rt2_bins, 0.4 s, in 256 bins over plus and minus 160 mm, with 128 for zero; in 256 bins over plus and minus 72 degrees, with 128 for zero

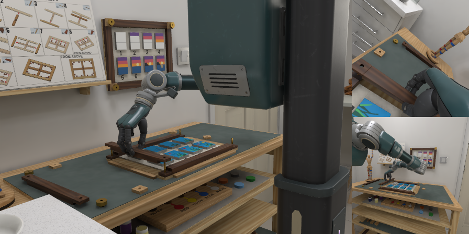R 437 5 74, 0 0 -100, 0 100 0, 22, tips 15 28 124, 24 65 125, 6 65 125, -10 38 58, -22 42 51. Base. Camera -322 611 357, 68 -71 -19, -73 -69 -4

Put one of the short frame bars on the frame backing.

0 128 128 123 129 129 127 236 128 128 128 128 128 128 128 128 128 128 128 128 128 128 128 128 128 128
